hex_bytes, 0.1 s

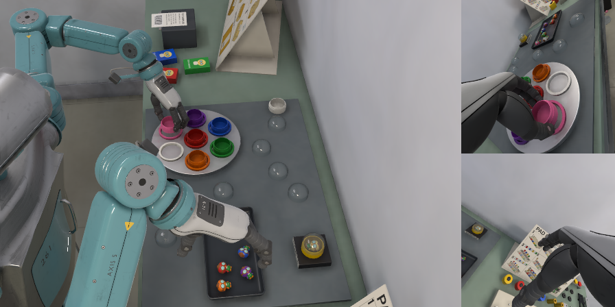R -14 666 393, 0 100 0, 100 0 -7, 96, tips 15 -12 123, 21 106 124, 4 106 125. L -169 989 988, 0 100 0, -78 0 62, 44, tips 15 -17 124, 21 -76 125, 4 -75 125. Base. Camera 1896, 0 75 66, 100 0 0

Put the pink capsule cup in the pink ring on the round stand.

8008008008008008000008008008008008008008008008008057FB82F800800800B34800800800800800800800800800800800800
